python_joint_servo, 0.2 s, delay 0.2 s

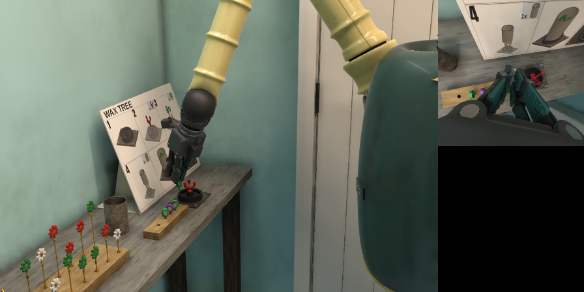R joints 153 15 1 132 81 30 131, 616 -345 113, 33 -33 -88, -72 -70 -1, 8. Torso joints 546. Camera 460 1006 608, 2 -95 -30, -100 -2 -2
arm.servo_j([2.667, 0.260, 0.025, 2.311, 1.419, 0.531, 2.286])
arm.gripper.move(0.008)
torso.move(0.546)

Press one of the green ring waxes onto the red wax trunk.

arm.servo_j([2.659, 0.240, 0.029, 2.262, 1.675, 0.621, 2.321])
arm.gripper.move(0.000)
